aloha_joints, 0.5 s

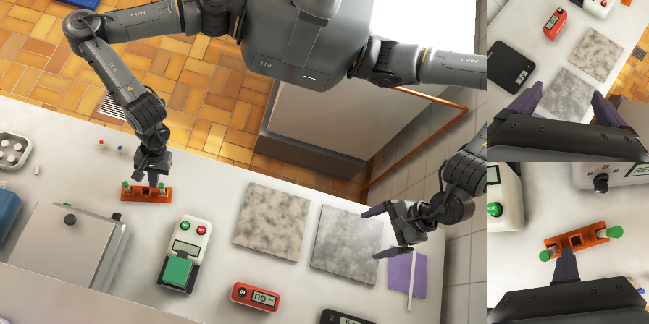R joints 88 62 -85 121 -82 -13 -39, 473 -285 939, 31 4 -95, 11 -99 0, 0. L joints -18 127 23 110 -44 38 -100, 493 310 1116, 23 -40 -89, -91 -40 -6, 94. Torso joints 520. Base. Camera 799 -55 2036, -39 0 -92, -27 96 12
[-0.321, 2.210, 0.400, 1.927, -0.769, 0.671, -1.749, 1.00, 1.532, 1.080, -1.483, 2.106, -1.431, -0.235, -0.680, 0.00, 0.520, 0.000, 0.000, 0.000]

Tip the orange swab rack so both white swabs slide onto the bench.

[-0.324, 2.210, 0.398, 1.927, -0.765, 0.669, -1.749, 1.00, 1.478, 1.380, -1.549, 2.307, -1.035, -0.443, -0.967, 0.43, 0.522, 0.000, 0.000, 0.000]
